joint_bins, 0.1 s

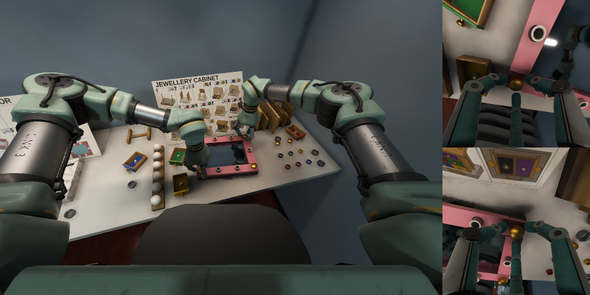R joints 92 16 -110 62 -106 88 -60, 616 -120 859, 0 0 -100, -18 -98 0, 35, tips 0 -26 146, 22 12 146, -22 13 146. L joints 96 25 -113 115 -117 82 33, 418 83 860, 0 0 -100, 83 -56 0, 35, tips 0 26 147, 22 -12 147, -22 -13 146. Torso joints 348. Base. Head 0 50. Camera 104 0 1377, 64 0 -77, 0 -100 0

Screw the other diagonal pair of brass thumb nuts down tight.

129 128 126 128 131 126 86 63 128 128 128 128 128 128 128 128 128 124 129 133 128 124 134 162 63 128 128 128 128 128 128 128 128 128 128 128 128 128 128 128
